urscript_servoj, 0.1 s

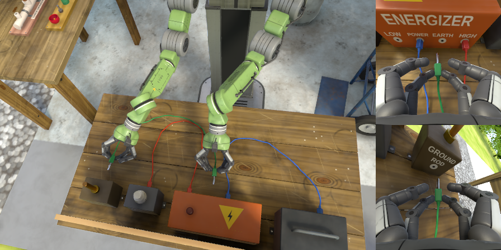R joints 11 -6 45 60 140 53 -120, 677 -395 78, 71 -46 -53, -5 -78 62, 32, tips 18 -24 131, 18 23 131, -18 13 147, -18 -14 148. L joints -26 -1 52 52 139 72 -81, 673 -3 84, 72 0 -69, 0 -100 -1, 32, tips 18 24 130, 18 -24 131, -18 -14 148, -18 13 148. Torso joints 739. Base. Camera 936 58 1041, -40 -18 -90, -17 98 -12
servoj([0.1939, -0.0990, 0.7793, 1.0492, 2.4440, 0.9336, -2.1026]) # right
rq_move(191) # right
set_thumb([0.018, -0.024, 0.131]) # right
set_index([0.018, 0.023, 0.131]) # right
set_middle([-0.018, 0.013, 0.147]) # right
set_ring([-0.018, -0.014, 0.148]) # right
servoj([-0.4556, -0.0188, 0.9040, 0.9002, 2.4196, 1.2485, -1.4084]) # left
rq_move(190) # left
set_thumb([0.018, 0.024, 0.130]) # left
set_index([0.018, -0.024, 0.131]) # left
set_middle([-0.018, -0.014, 0.148]) # left
set_ring([-0.018, 0.013, 0.148]) # left
set_torso([0.739])
set_base([0.000, 0.000, 0.0000])

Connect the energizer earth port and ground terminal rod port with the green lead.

servoj([0.2009, -0.0157, 0.7287, 0.9714, 2.4705, 0.8757, -2.1113]) # right
rq_move(190) # right
set_middle([-0.018, -0.002, 0.141]) # right
set_ring([-0.018, 0.001, 0.142]) # right
servoj([-0.4391, 0.0893, 0.8224, 0.8195, 2.4870, 1.1541, -1.4174]) # left
rq_move(191) # left
set_thumb([0.018, 0.024, 0.131]) # left
set_middle([-0.018, -0.001, 0.143]) # left
set_ring([-0.018, 0.001, 0.143]) # left
